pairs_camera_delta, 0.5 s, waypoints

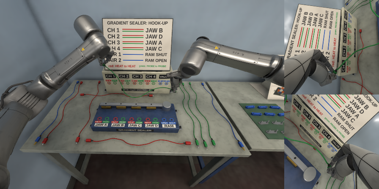R 175 -28 647, 10 76 65, -12 -64 76, 0, tips 17 43 133, 17 64 136, 7 49 68, -11 46 60. L -219 -175 655, -48 47 74, -61 43 -66, 0, tips 17 -42 133, 17 -63 135, 7 -48 67, -11 -47 60. Base. Head 0 41. Camera 583, 0 -75 -66

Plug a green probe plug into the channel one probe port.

R: position x=-66 y=+7 z=-29 rotation rx=-2.2 ry=-17.7 rz=+12.1 thumb thumb_x=+5 thumb_y=+39 thumb_z=-23 index index_x=+10 index_y=-46 index_z=-29 middle middle_x=+0 middle_y=+0 middle_z=+0 ring ring_x=+0 ring_y=-1 ring_z=+0 | L: position x=-29 y=-16 z=-15 rotation rx=-3.0 ry=+12.4 rz=+15.4 thumb thumb_x=+6 thumb_y=-40 thumb_z=-23 index index_x=+9 index_y=+40 index_z=-25 middle middle_x=+0 middle_y=+0 middle_z=+0 ring ring_x=+0 ring_y=+1 ring_z=+0 | base forward=+0 left=+0 turn_left=+0.0
